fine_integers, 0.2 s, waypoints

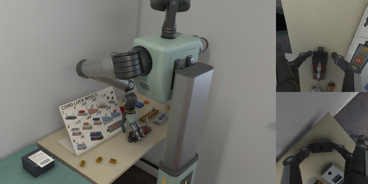R 291 -589 34, -15 -19 -97, -84 54 2, 50, tips 0 -35 145, 23 96 135, 0 32 146, -23 97 134. L 279 -38 76, -2 -1 -100, 99 11 -2, 52, tips 0 35 145, 23 -102 130, 0 -34 147, -23 -99 132. Base. Camera -629 968 1018, 58 -68 -44, -73 -68 8
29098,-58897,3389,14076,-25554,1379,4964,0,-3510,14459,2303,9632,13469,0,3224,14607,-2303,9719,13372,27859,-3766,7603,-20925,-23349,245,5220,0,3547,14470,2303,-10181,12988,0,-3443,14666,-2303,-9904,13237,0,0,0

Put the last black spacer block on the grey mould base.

29113,-58835,3475,14072,-25549,1393,3511,0,-1226,13805,2303,9070,13928,0,-94,13425,-2303,9129,13868,27775,1815,8629,-20951,-23372,120,4319,0,3094,14420,2303,-10227,12947,0,-2740,14567,-2303,-10258,12899,16,4,-2
